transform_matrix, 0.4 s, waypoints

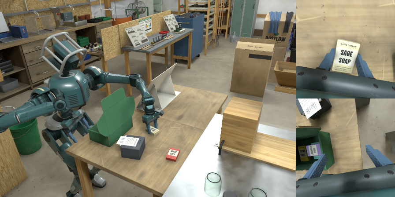R 375 -235 948, 30 22 -93, 11 -98 -19, 101. L 600 142 818, 14 -4 -99, -20 -98 1, 51. Base. Camera 1282 -900 1696, -50 74 -46, 84 54 -4
right matrix: 0.947 0.105 0.303 0.375 0.040 -0.976 0.216 -0.235 0.318 -0.192 -0.928 0.948; gripper: 0.101
left matrix: 0.970 -0.200 0.140 0.600 -0.195 -0.980 -0.043 0.142 0.146 0.014 -0.989 0.818; gripper: 0.051
base: 0.000 0.000 0.000

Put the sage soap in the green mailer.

right matrix: 0.947 0.105 0.303 0.374 0.040 -0.976 0.216 -0.235 0.318 -0.192 -0.928 0.948
left matrix: 0.978 -0.155 0.139 0.560 -0.151 -0.988 -0.038 0.159 0.144 0.017 -0.990 0.950; gripper: 0.038
